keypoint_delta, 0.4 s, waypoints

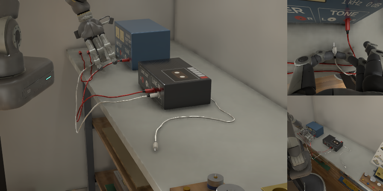R -165 541 1843, 35 93 -12, 21 -21 -95, 5, tips 0 -16 157, 30 95 176, 0 12 159, -30 94 176. Base. Camera 571, 0 35 94, 100 1 0

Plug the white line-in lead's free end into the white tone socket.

R517498505491503494489505502t500509495i500500500m500484491r500500500 B500500500
